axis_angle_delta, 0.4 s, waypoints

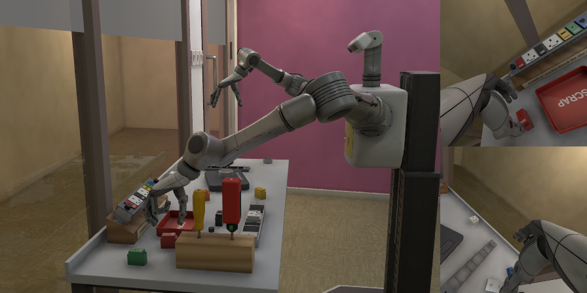R 633 -299 1095, 0 0 -100, 99 17 0, 104, tips 9 -10 133, 25 112 135, 7 113 135, -11 113 131. L 666 583 878, 0 0 -100, -99 -14 0, 53, tips 13 -16 134, 26 -85 135, 7 -86 135, -11 -43 71. Base. Camera 324 1680 1325, 17 -96 -21, -99 -17 -2

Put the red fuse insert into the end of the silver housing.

left position: -0.4 0.6 -4.3; rotation: -0.01 -0.13 0.99 2.5; gripper: 5.4; thumb: 0.0 0.0 0.0; index: 0.0 0.0 0.0; middle: 0.0 -0.1 0.0; ring: 0.0 0.0 0.0
base: 0.0 0.0 0.0
